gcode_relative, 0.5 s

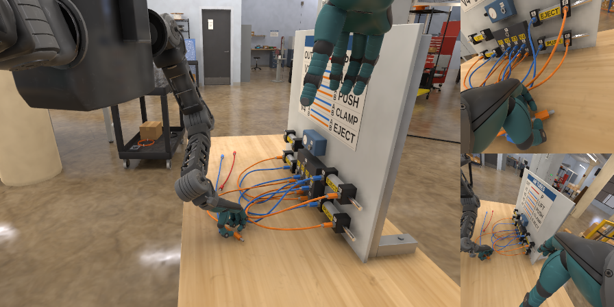R 512 -244 513, -17 7 -98, 39 92 0, 96, tips 15 -12 123, 21 106 124, 4 106 125, -13 107 122. L 328 62 10, 23 -15 -96, -56 -83 0, 8, tips 17 -30 106, 18 -64 107, 6 -43 74, -10 -40 66. Base. Camera 478 -629 575, -22 90 -38, 97 24 0

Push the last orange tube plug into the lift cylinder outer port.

T2 G91 G1 X0.1 Y-0.4 Z-9.7
